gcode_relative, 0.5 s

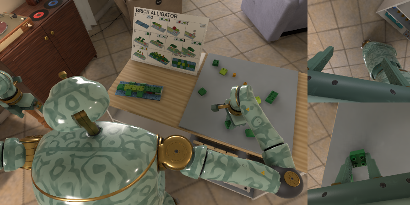R 368 -480 48, 1 -1 -100, 97 22 1, 30. L 335 353 197, 0 0 -100, 0 -100 0, 110. Base. Camera -65 -246 857, 56 12 -82, 5 -99 -11

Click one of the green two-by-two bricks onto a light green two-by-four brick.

T1 G91 G1 X58.7 Y83.2 Z28.3 A-0.3 B0.0 C-5.2 S0.0
